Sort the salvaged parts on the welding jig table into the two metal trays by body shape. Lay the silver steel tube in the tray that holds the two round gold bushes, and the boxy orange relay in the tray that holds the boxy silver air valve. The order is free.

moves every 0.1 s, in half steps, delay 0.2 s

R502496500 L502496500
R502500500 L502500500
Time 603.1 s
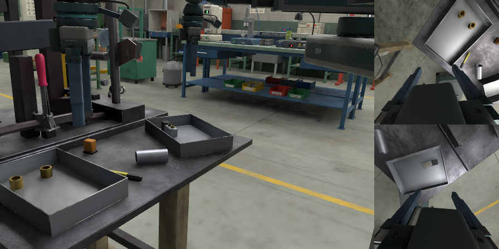C518 R506543516500600500484500599080e531480512 L459543383500600500484500599080e484480386

R502510500e500514500 L502510500e500514500
R502524500e500528500 L502524500e500528500
R502538500e500538500 L502538500e500538500
R502550498e500544500 L502550500e500544500
R502556498e500546500 L502556498e500546500
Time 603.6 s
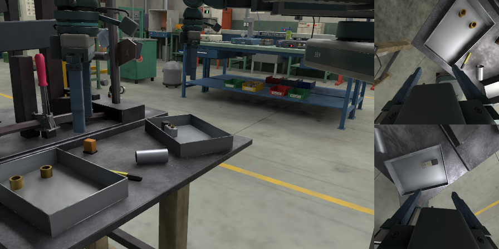C518 R507546516500600500484500599080e531482512 L459546383500600500484500599080e484482386

R502556500e498544500 L502554498e498544500
R500556500e498544500 L500556500e498544500
R500554500e498544500 L500552500e498544500
R502554500e500544500 L502554500e500544500
R502554500e500544500 L502552498e500544500
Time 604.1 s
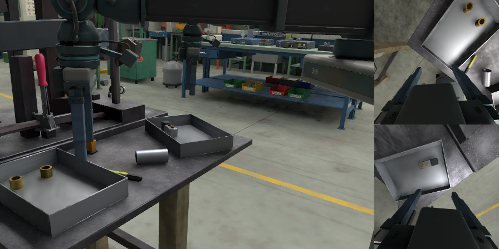C518 R506559516500600500484500599080e531495512 L459559383500600500484500599080e484495386

R502554498e500544500 L502554500e500544500
R502554498e500544500 L502554500e500544500
R502554500e500544500 L502552500e500544500
R502546500e500544500 L502546500e500544500
R502534500e500536500 L502532500e500536500
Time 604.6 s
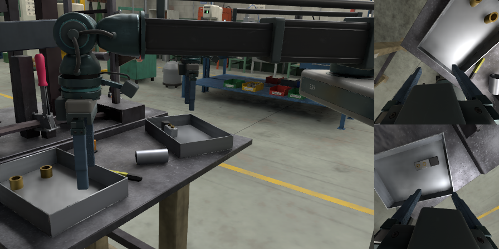C518 R507572516500600500484500599080e531508512 L459572383500600500484500599080e484508386

L502514500
hold
hold
R513496517 L513496537500498500485
R526498534 L526496576500496500500
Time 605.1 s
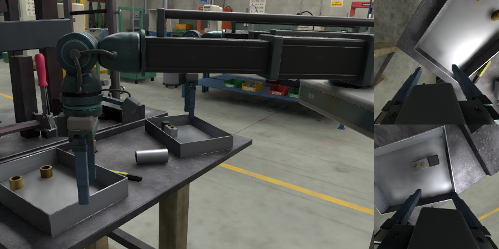C518 R507578516500600500484500599080e531515512 L459578383500600500484500599080e484515386

R534498545 L536496599500496500500
R536498546 L536496599500494500500
R536498546 L535496601500494500500
R536498546 L535496603500496500500
R534498545 L535496603500496500500
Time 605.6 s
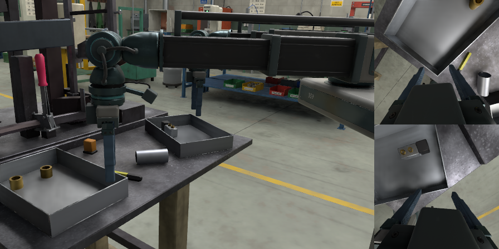C518 R513577524500600500484500599080e537515519 L466578402500600500481500598065e491515402

R534498545 L535496601502494500500
R536498546 L535496603502494500500
R534496543 L534496598500496500500
R531498541 L531496590500496500500
R526498534 L528498575502496500500
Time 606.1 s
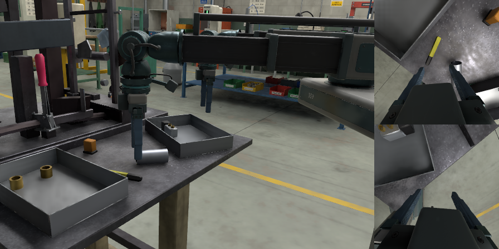C518 R523577538500600500484500599080e545515528 L476578432500600500476500597065e500515426

R520496522 L520498553
R515496515 L513498535500498500500
L507498516
R504498503 L503498505
hold
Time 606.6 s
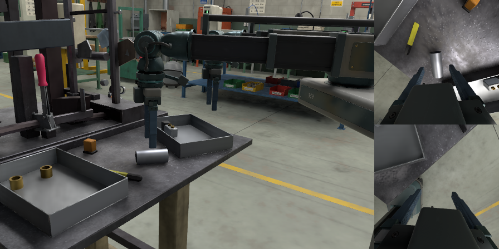C518 R528577545500600500484500599080e550515534 L481577448500600500473500596065e506515441

hold
hold
R500508498e500510500 L502508498e500510498
R500524498e500528500 L502524498e500528498
R502540498e500540500 L502540500e500540498
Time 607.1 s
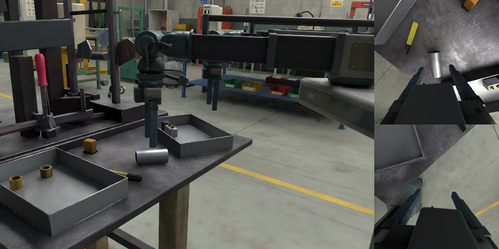C518 R528578545500600500484500599080e550515535 L481578448500600500473500596065e506515442

R502546498e500544500 L502546500e500544500
R502542500e500546500 L502542500e500546498
R502530500e500534500 L500530498e500534498
R502512500 L500512498
hold
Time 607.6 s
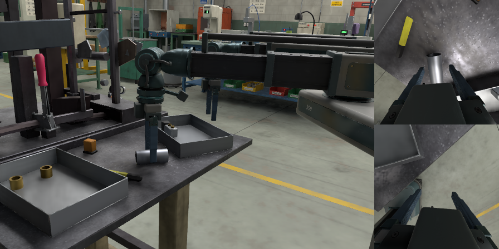C518 R528587545500600500484500599080e550525535 L481587448500600500473500596065e506525442

hold
hold
L502498500502500500469
hold
hold
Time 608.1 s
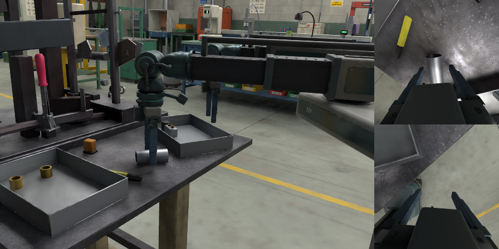C518 R528589545500600500484500599080e550526535 L481589448500600500473500596065e506526442

hold
hold
hold
hold
hold
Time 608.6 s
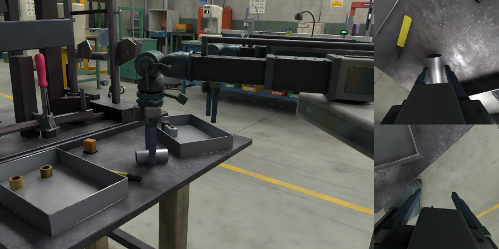C518 R528589545500600500484500599080e550526535 L481589448500600501473499596037e506526441

hold
L502498498500500500496
hold
hold
hold
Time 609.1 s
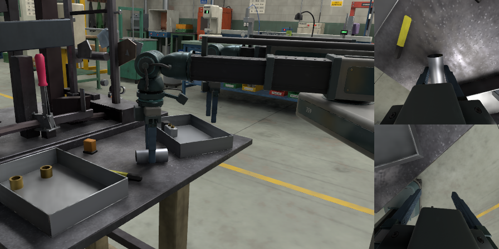C518 R528589545500600500484500599080e550526535 L481589448500600501473499596037e506526441

hold
hold
R502496498 L502496498
R502486498e500488500 L502486498e502488502
R502468498e500472500 L502468500e502472502
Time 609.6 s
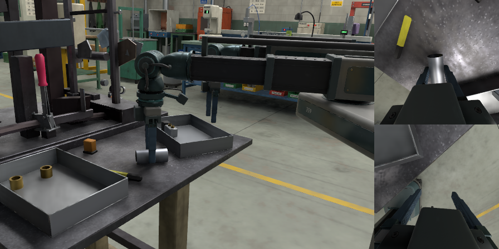C518 R528589545500600500484500599080e550526535 L481589448500600501473499596037e506526441

R502452498e500460500 L502452500e502460502
R502444498e500454500 L502442500e502454502
R500444498e500456500 L502442498e502456500
R500448500e500456500 L502448498e502456500
R502462500e500464500 L502460498e502464500
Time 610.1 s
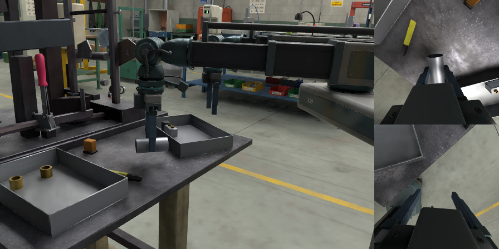C518 R528580545500600500484500599080e550519534 L481580448500600500473500596037e506519441

hold
hold
hold
R502498498
hold
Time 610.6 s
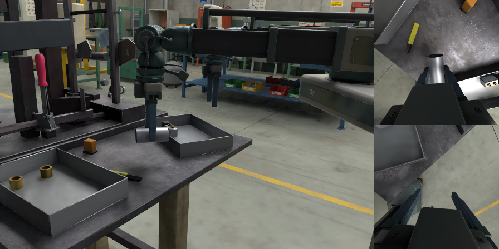C518 R528574545500600500484500599080e550512535 L481574448500600501473499596037e506512441

L492496490500502500500
L464496466500506500500
L436496441500510500500
L423496426500514500500
L421496425500514502500
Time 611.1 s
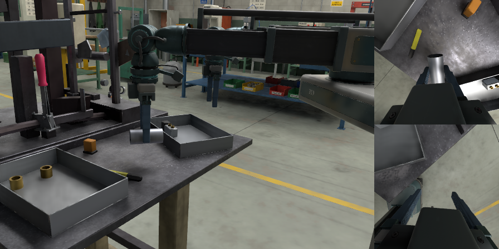C518 R528574545500600500484500599080e550512534 L476574443500600500476500597037e502512439

L419496423500514502500
L419496423500514500500
L419496423500514500500
L421496427500514502500
L431494435500512502500
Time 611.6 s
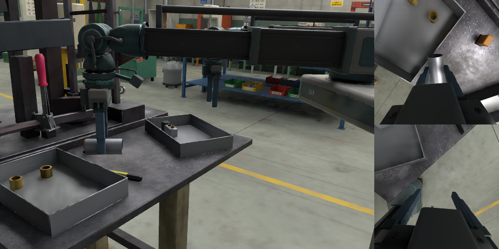C518 R528574545500600500484500599080e550512535 L454575423500600501489499599037e481512422

L443494446500510500500
L461494462500508500500
L476494477
L490494490
hold
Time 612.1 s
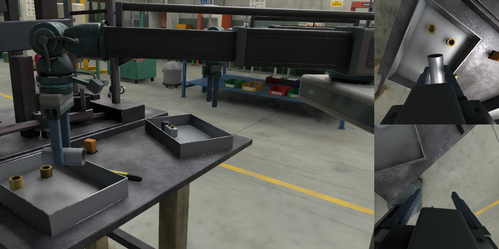C518 R528575545500600500484500599080e551512535 L438575409500600501498499600037e463512409

hold
hold
R502504500e500506500 L502502498e500506502
R502518500e500522500 L502516498e500522502
R502536500e500536500 L502532500e500536502
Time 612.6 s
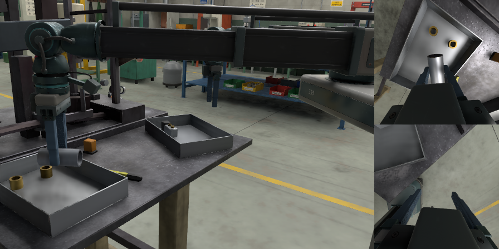C518 R528575545500600500484500599080e551512535 L437575409500600501498499600037e462512408

R500546498e500544500 L502544500e500544502
R500550498e500546500 L502548500e500546502
R502544498e500544500 L502542498e500544500
R502534500e500536500 L502530498e500536500
R502514500e500518500 L502512498e500518502
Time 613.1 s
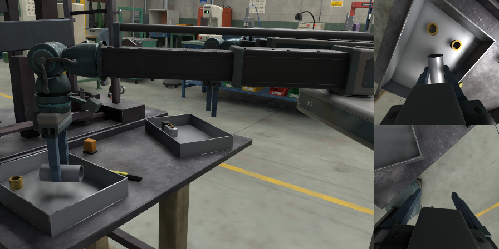C518 R528585545500600500484500599080e550521534 L437585409500600501498499600037e462521408

Re500502500 Le500502502
hold
hold
L502496500500502500524
hold
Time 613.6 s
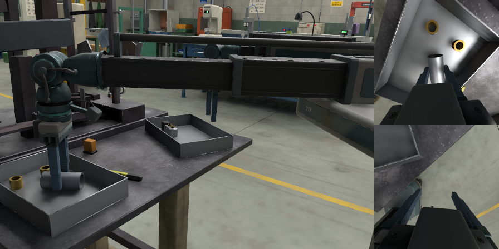C518 R528588545500600500484500599080e550525535 L437589409500600501498499600037e462525408

hold
hold
hold
hold
hold
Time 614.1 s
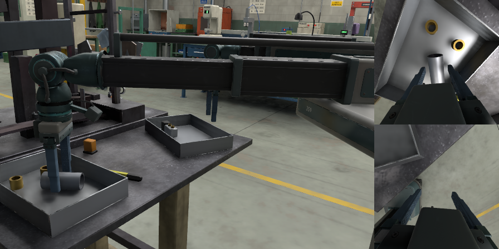C518 R528588545500600500484500599080e550526535 L437588409500600501499499600061e462526408

hold
hold
hold
R502486498e500490500 L500486498e500490500
R502470498e500474500 L500470498e500474500
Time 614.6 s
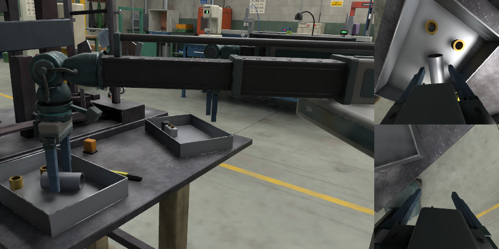C518 R528588545500600500484500599080e550526535 L437588409500600501499499600061e462526408

R502454500e500462500 L502454498e500462502
R502450500e500456500 L502450500e500456502
R502454500e500458500 L502454500e500458502
R500470498e500472500 L502468500e500472502
hold
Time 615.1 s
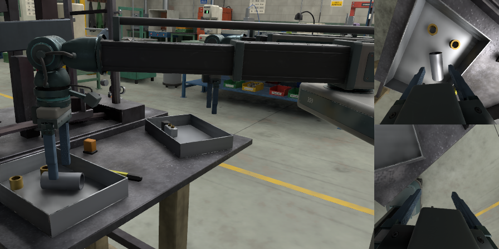C518 R528580545500600500484500599080e551518535 L437580409500600501499499600061e462518408

hold
hold
R502498500
hold
L501496516500504500493
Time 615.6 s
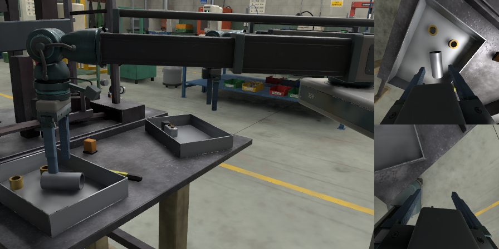C518 R528578545500600500484500599080e550515534 L437578409500600501499499600061e462515408

L500496551500512500500
L500496584500520500500
L501496598500522500500
L501496600500524500500
L501496600500524502500
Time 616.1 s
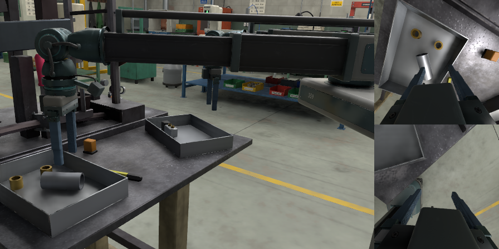C518 R528578545500600500484500599080e550515535 L437578421500600500509500600054e462515416

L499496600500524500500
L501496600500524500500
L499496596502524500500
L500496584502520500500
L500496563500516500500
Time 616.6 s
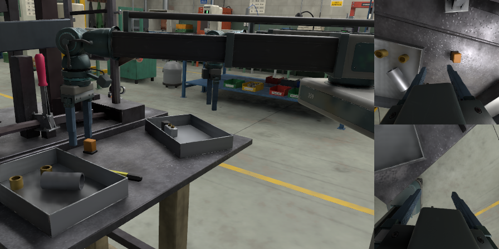C518 R528578545500600500484500599080e550515535 L437578448500600500531500595054e461515441

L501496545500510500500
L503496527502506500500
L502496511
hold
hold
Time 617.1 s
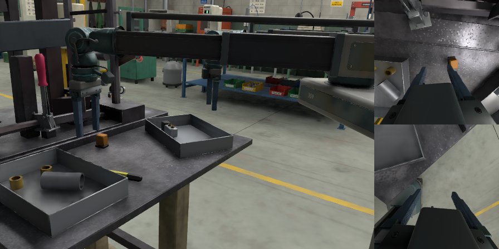C518 R528578545500600500484500599080e550515535 L437578462500600500542500591054e461515455

hold
L517496530500498500500
L531496557
L532496555500498500500
L522496533
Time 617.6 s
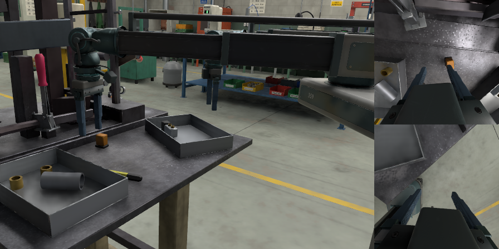C518 R528578545500600500484500599080e550515535 L439578466500600501541499591054e462515457

L511496516500498500500
hold
hold
hold
hold
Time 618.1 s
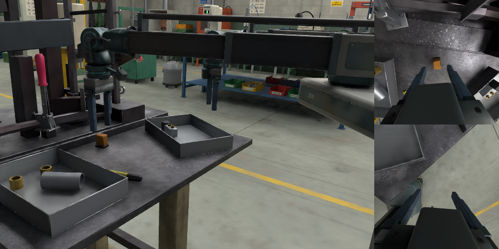C518 R528578545500600500484500599080e550515535 L443578473500600500540500592054e466515465

L502498498
R502508498e500510500 L502506498e500510500
R502524498e500528500 L502524498e500528500
R502540498e500540500 L500540498e500540500
R502544498e500546500 L500544498e500546500
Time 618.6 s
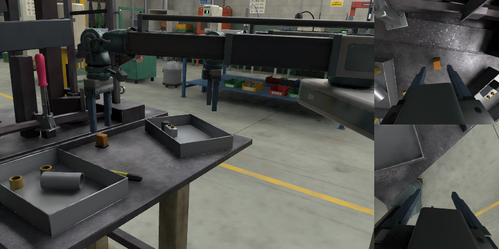C518 R528579545500600500484500599080e550515535 L443579473500600500540500592054e466515464

R502540498e500544500 L502540498e502544500
R502528500e500532500 L502528498e502532500
hold
hold
L502494498500500500464
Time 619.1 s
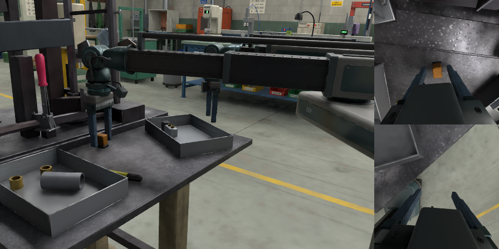C518 R528590545500600500484500599080e551526535 L443590473500600500540500592054e466526464

hold
hold
hold
hold
hold
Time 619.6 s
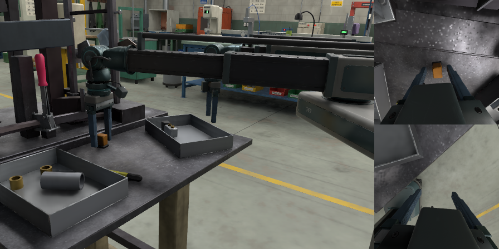C518 R528589545500600500484500599080e550526535 L443589473500600500540500592046e466526464

hold
hold
hold
hold
hold
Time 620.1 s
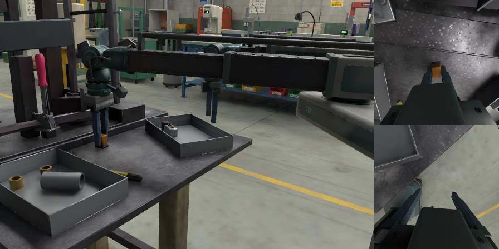C518 R528589545500600500484500599080e550526535 L443589473500600500540500592021e466526464

hold
R500492498 L502490500
R500478498e500480500 L502476500e502480500
R502460498e500466500 L502460498e502466500
R502446498e500456500 L502446498e502456498
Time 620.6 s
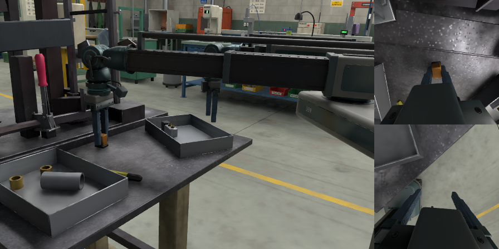C518 R528589545500600500484500599080e550526535 L443589473500600500540500592021e466526464

R502442498e500454500 L502442498e500454498
R502444498e500454500 L500444498e500454500
R502454498e500456500 L500452498e500456500
R502470498e500474500 L502470498e502474500
hold
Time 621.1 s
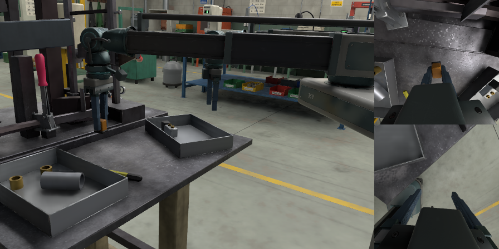C518 R528576545500600500484500599080e550515534 L443577473500600500540500592021e466515464

hold
hold
hold
L537496507
L572496516
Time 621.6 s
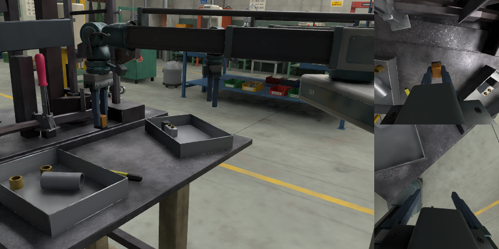C518 R528574545500600500484500599080e551511534 L443574473500600500540500592021e466511464

R502496500 L594496521
L596496521
L598496521
L598496521
L596496521
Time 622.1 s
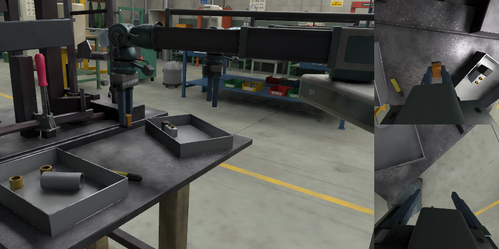C518 R528574545500600500484500599080e550511535 L463574477500600500540500592021e483511467

L598496521
L598496521
L594496521
L584498519
L570498516
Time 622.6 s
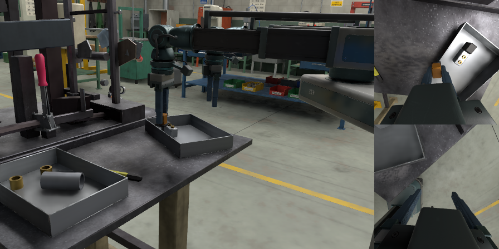C518 R528574545500600500484500599080e550511535 L489574483500600500540500592021e509511471

L553498510
L535498507
L518498503
hold
hold
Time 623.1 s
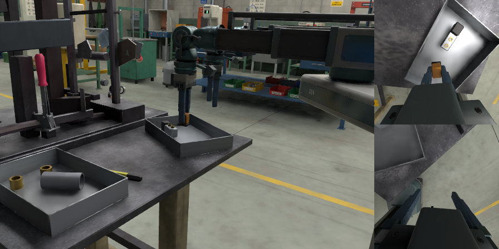C518 R528574545500600500484500599080e550511535 L503574486500600500540500592021e524511474

hold
R502502498 L502502498
R502516498e500518500 L502516498e502518498
R502532498e500534500 L502532498e502534498
R500546498e500542500 L500546498e502542498
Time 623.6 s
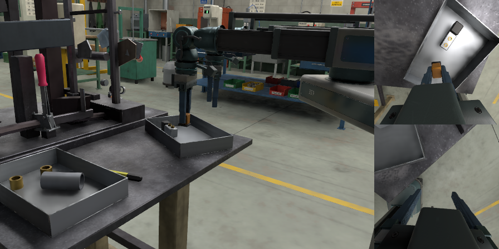C518 R528575545500600500484500599080e550512535 L503575486501600500540500592021e525512474

R500550498e500546500 L500550498e502546498
R502548498e500544500 L502548498e502544500
R502538498e500540500 L502538498e502540500
R502520500e500522500 L502520498e502522500
hold
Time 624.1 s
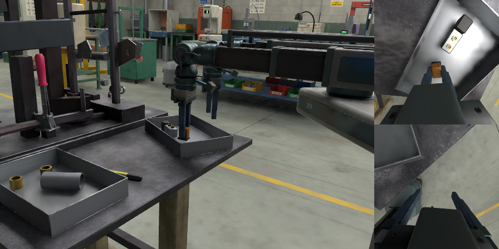C518 R528587545500600500484500599080e550523534 L503587486500600500540500592021e525523474

hold
R500496498 L500496500500500502535
hold
hold
hold
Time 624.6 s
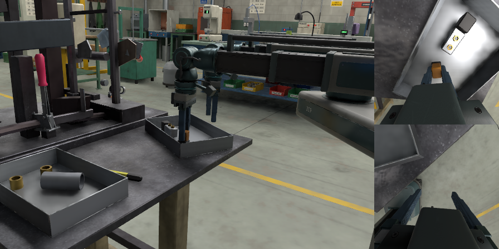C518 R528589545500600500484500599080e550526535 L503589486500600500540500592021e525526474

hold
hold
hold
hold
hold
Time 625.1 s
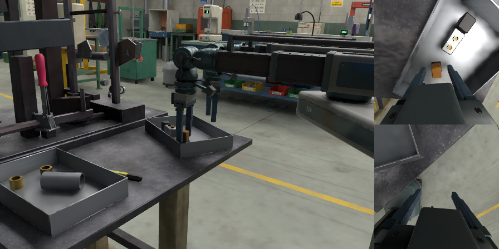C518 R528589545500600500484500599080e550526535 L503589486500600500540500592057e525526474

hold
hold
L502496498
R502490498e500494500 L502490498e500494498
R502478498e500480500 L502478498e498480498
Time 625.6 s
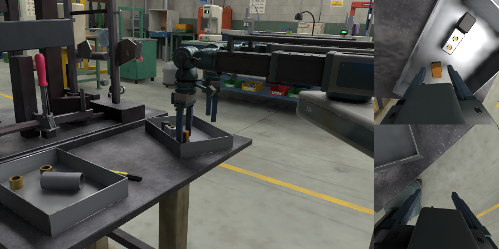C518 R528589545500600500484500599080e550526535 L503589486500600500540500592057e525526474

R502462498e500466500 L502462498e498466498
R502448498e500458500 L502450498e498458498
R502438498e500454500 L502438498e498454500
R500440498e500456500 L500440498e498456500
R500438500e500456500 L500438500e498456500
